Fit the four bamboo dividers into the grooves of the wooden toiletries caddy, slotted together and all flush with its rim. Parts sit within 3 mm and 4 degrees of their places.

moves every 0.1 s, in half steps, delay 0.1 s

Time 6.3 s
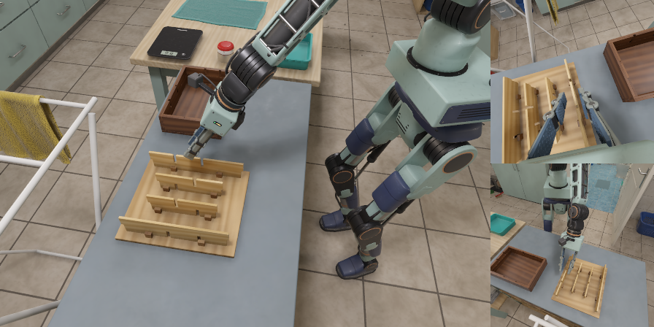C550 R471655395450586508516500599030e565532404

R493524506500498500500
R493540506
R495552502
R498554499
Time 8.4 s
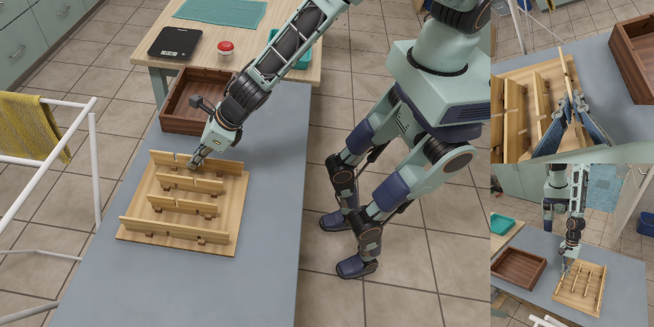C550 R469667396450586508516500599006e561541400

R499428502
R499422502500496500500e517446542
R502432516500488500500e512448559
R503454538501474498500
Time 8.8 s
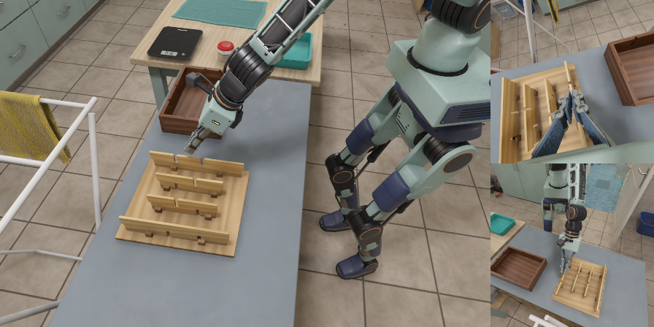C550 R469652398450586506512500599000e564530409

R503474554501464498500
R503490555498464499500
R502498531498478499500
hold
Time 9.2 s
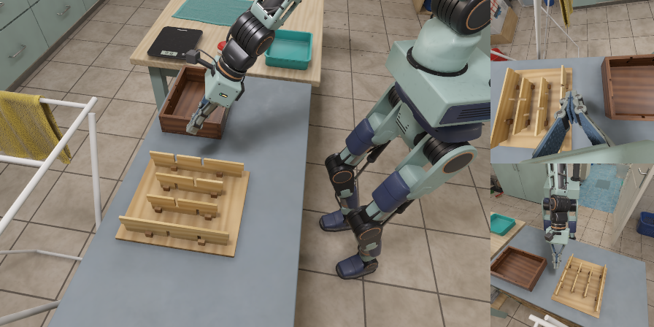C550 R470648408450586495489500599000e562525428

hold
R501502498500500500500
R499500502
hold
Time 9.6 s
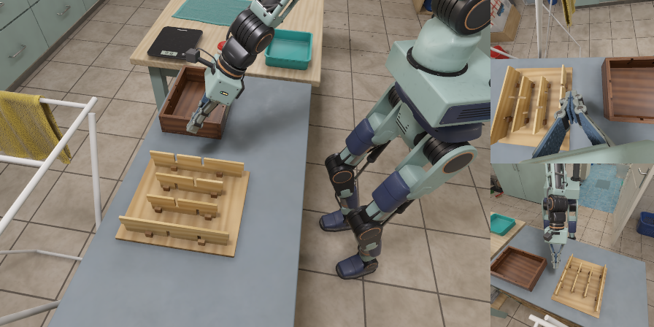C550 R470649408450586494488500599000e562525428

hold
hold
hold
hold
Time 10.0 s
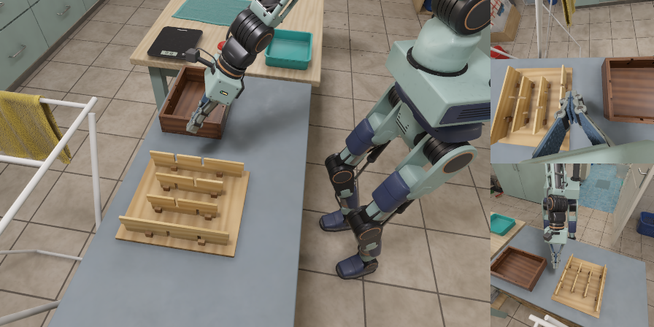C550 R470649407450586494488500599000e562525428

hold
R501500494500504500530
R500502485500510500500
R501506468502520501500
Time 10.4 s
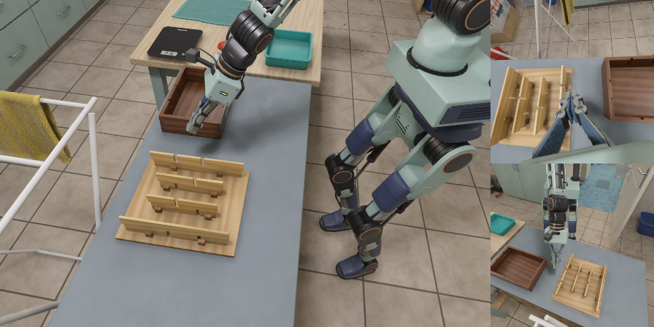C550 R470649406450586496492500600007e563525425

R500512454504530502500
R500520450504530502500
R499532461502526501500
R500540480502516501500
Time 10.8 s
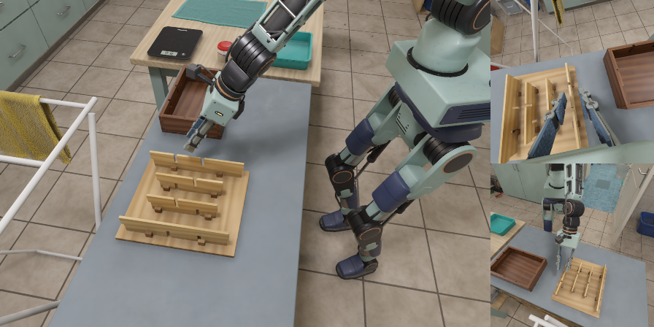C550 R470653397450586508513499599030e565531407

R501544492
R501546498
R500548500
R500544500
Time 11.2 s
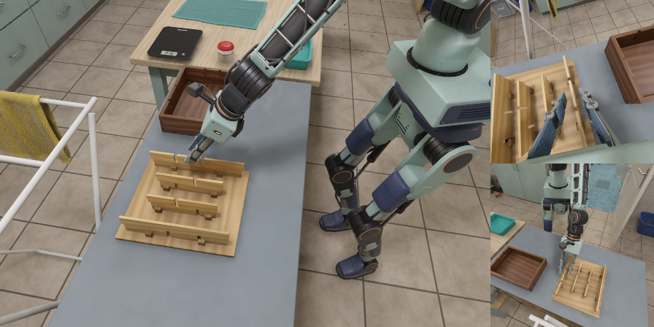C550 R470663396450586509515498599030e562539401

R500538500
R500528500
R500518500
R500510500
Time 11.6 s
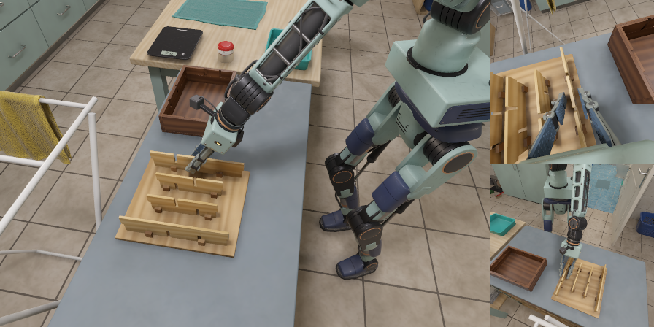C550 R470670396450586509515498599030e561543398

hold
R500502500
hold
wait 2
R501500503497502501470
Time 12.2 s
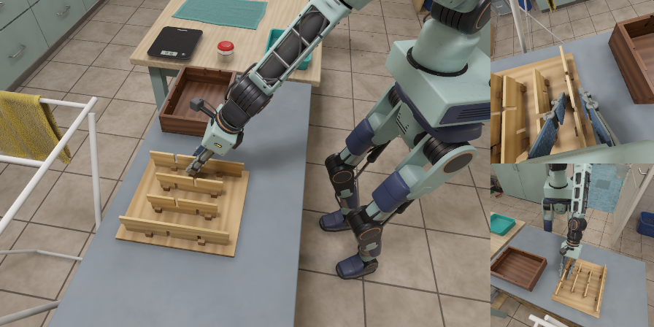C550 R470670396450586509515498599030e561544398

R500500504496502500500
hold
hold
hold
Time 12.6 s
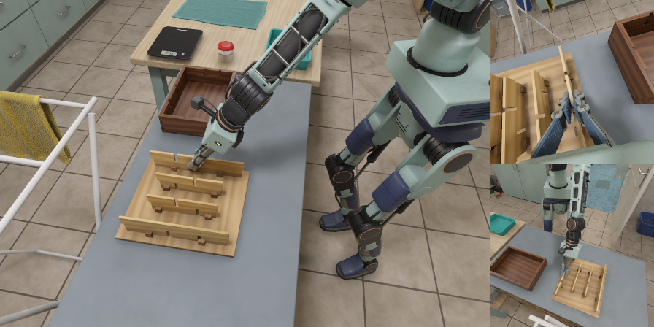C550 R470670396450586508516500599005e560543399

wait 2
R500498500
R500492500
R500482500
R500458500
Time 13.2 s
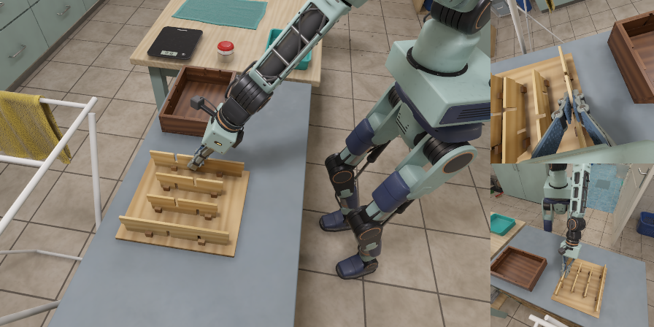C550 R470669396450586508516500599005e561542399

R500436500
R503422503500498500500
R502424510500494500500
R500442526498482499500
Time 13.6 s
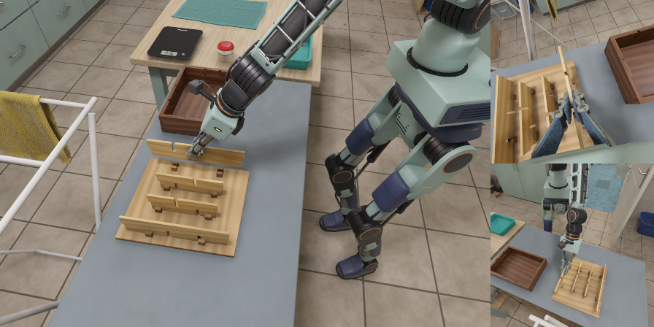C550 R470657397450586508515500599005e564534403

R502464546499468497500
R503484560499460497500
R504496562498456499500
R505500565498456499500
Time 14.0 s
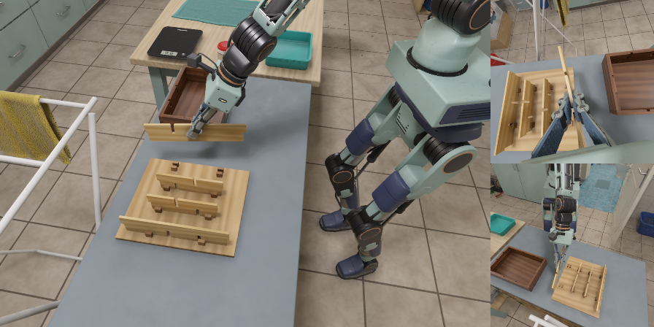C550 R471648407450586495490500600005e563524429

R506500563498456499500e484504650
R505500561498456499500e492518653
R505500561498456499500e498534662
R503498569497452501500e508552671
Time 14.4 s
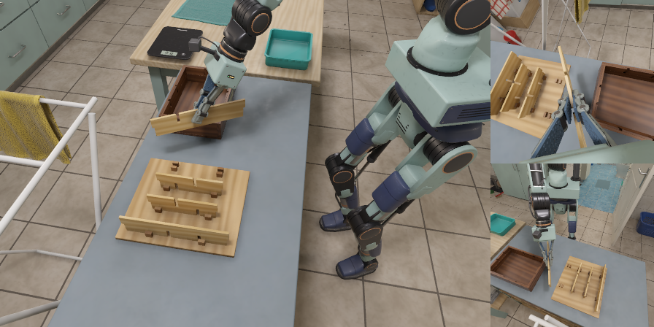C550 R472649420454587480459500591005e561527462

R505498576497448501500e518570673
R507500581497442501500e527592668
R507500590497436501500e531608648
R509498597497432501500
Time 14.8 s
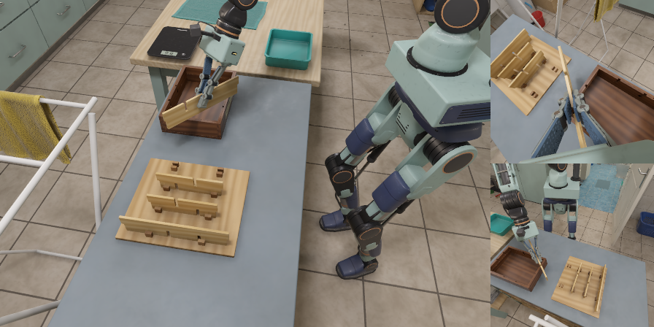C550 R474648437466587463426499567005e566545496

R511498598497434501500
R511502587497440501500
R509506567499452502500
R505510544502468501500
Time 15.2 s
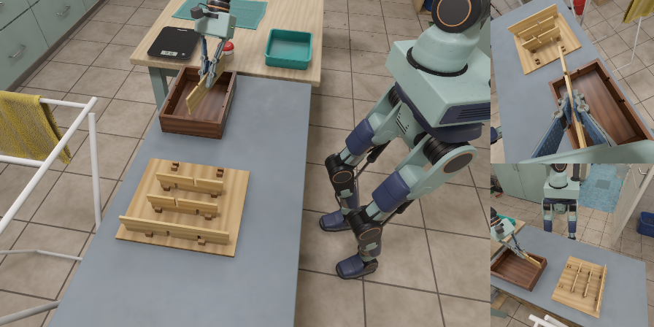C550 R476648457486586451404500527005e567564507

R502520520504482500500
R502526505507494499500
R500522500504498500500
R500512500
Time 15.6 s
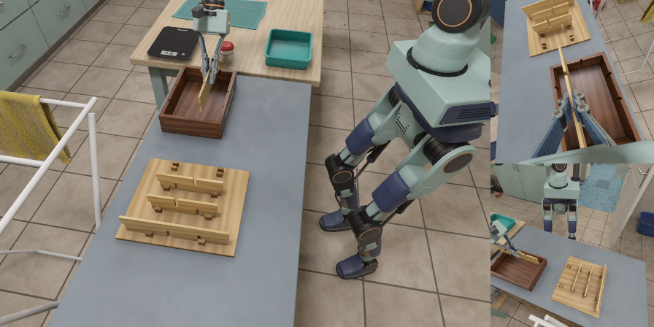C550 R476652461492587452401500516005e565567506

hold
R500502500
hold
hold
hold
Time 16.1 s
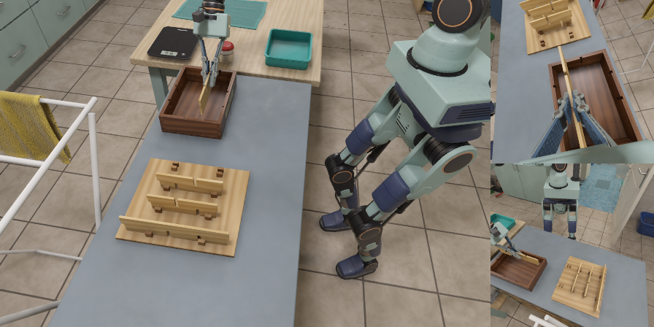C550 R476653461492587452401500515005e564567506

R501500498
R503502499
R504502500500502500500
R504502500
R503504499499502502500
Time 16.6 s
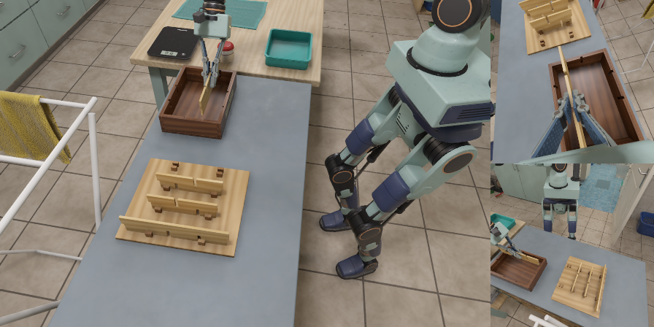C550 R477654461492587452401500516005e565567506

R500510500
R500512500
R500512500
R500510500
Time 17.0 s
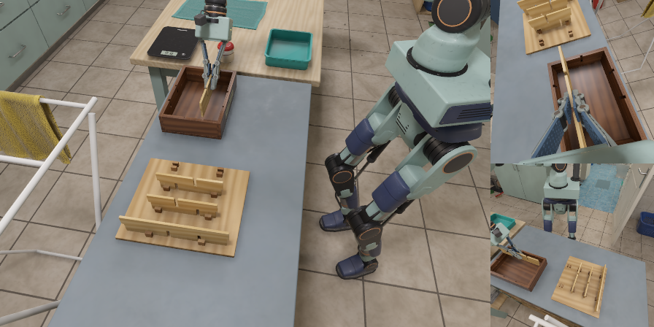C550 R477656461491587452401499517005e565568507

R500510500
R500510500
R500510500
R499510502
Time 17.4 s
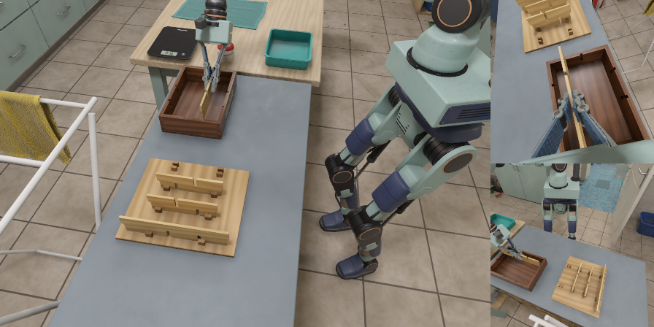C550 R477658461491587452401499517005e565569507

R500512500
R500512500
R500510500
R500510500
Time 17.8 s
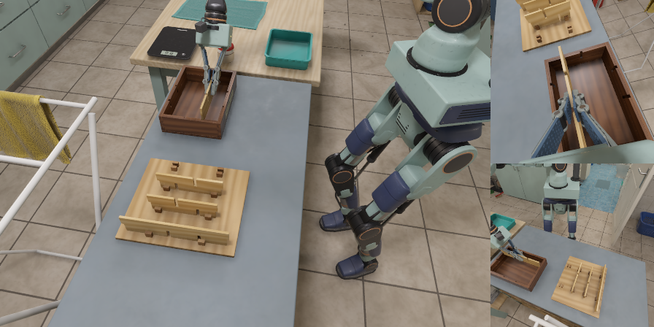C550 R477661461491587452401499517005e564571507

R500512500
R500512500
R499510502
R500510500
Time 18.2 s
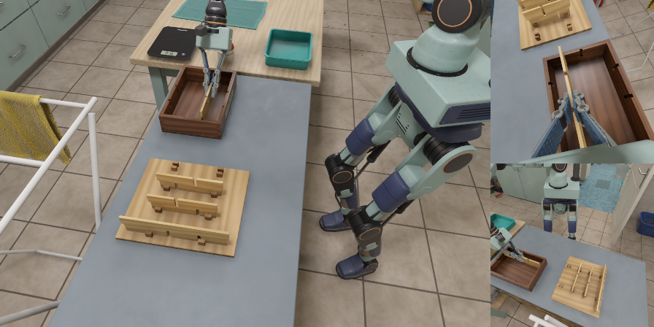C550 R477663461491587452401499517005e564572507

R500512500
R500512500e499510502
R500512500e503510503
R500510500e499510502
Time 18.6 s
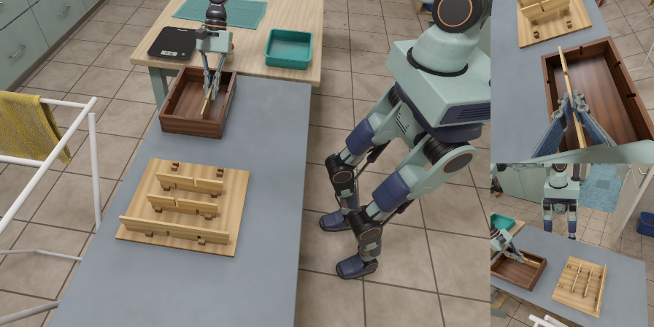C550 R477666461491587451401499516005e564574507

R500510500
R499510502
R500512500
R500512500
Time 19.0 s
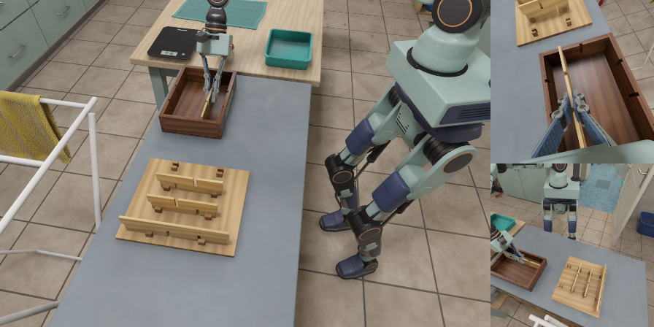C550 R477668461491587452401499516005e564576507

R498512499
R500510500
R499510502
R499510502
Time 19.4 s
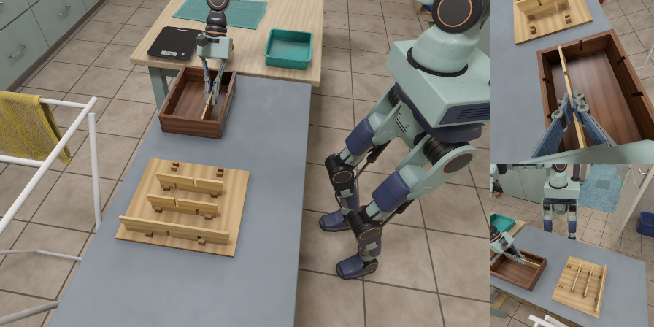C550 R477670461491587452401499516005e563577507

hold
hold
R500500500
hold
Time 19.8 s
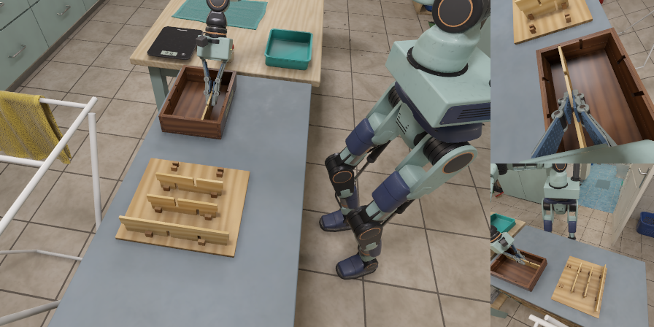C550 R477671461491587452401499516005e563577507

hold
hold
R500502500500500500524
hold
hold
